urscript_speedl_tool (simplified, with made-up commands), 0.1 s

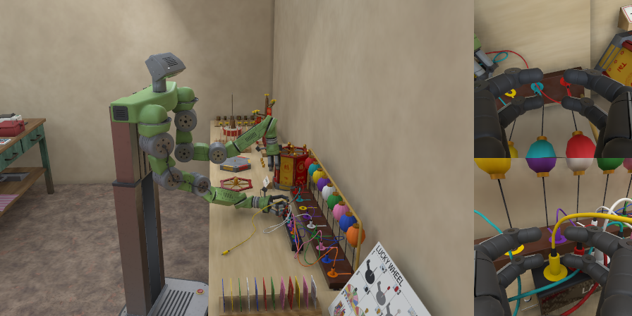R 253 947 1891, 96 -3 -29, -29 4 -96, 23, tips 18 -19 131, 18 20 131, -18 19 130, -18 -19 131. L 202 838 2111, 15 99 1, 19 -4 98, 21, tips 18 18 131, 18 -19 131, -18 -18 131, -18 18 131. Base. Camera 1019, 0 34 94, 100 0 0

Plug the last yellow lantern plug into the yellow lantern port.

right: speedl(in_tool([0.000, 0.001, -0.062, 0.00, 0.00, 0.00]), a=5)
right: rq_move(212)
right: set_thumb([0.000, 0.000, 0.000])
right: set_index([0.000, 0.000, 0.000])
right: set_middle([0.000, 0.000, 0.000])
right: set_ring([0.000, 0.000, 0.000])
left: speedl(in_tool([0.000, 0.000, 0.000, 0.00, 0.00, 0.00]), a=5)
left: rq_move(213)
left: set_thumb([0.000, 0.000, 0.000])
left: set_index([0.000, 0.000, 0.000])
left: set_middle([0.000, 0.000, 0.000])
left: set_ring([0.000, 0.000, 0.000])
set_base([0.000, 0.000, 0.00])
